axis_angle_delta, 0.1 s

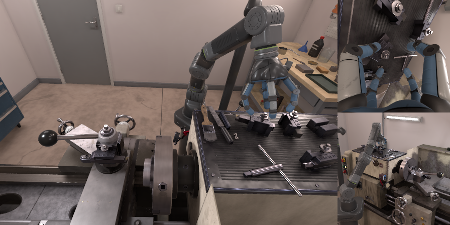R 337 467 323, 15 46 -87, 87 35 33, 83, tips 0 -50 146, 50 0 147, 0 50 147, -50 0 147. Camera 865 540 633, -58 -53 -62, -70 71 5

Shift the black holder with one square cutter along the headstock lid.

position: 0.0 -0.1 -0.2; rotation: -0.82 0.57 -0.01 0.6; gripper: 8.4; thumb: 0.0 0.0 0.0; index: 0.0 0.0 0.0; middle: 0.0 0.0 0.0; ring: 0.0 0.0 0.0
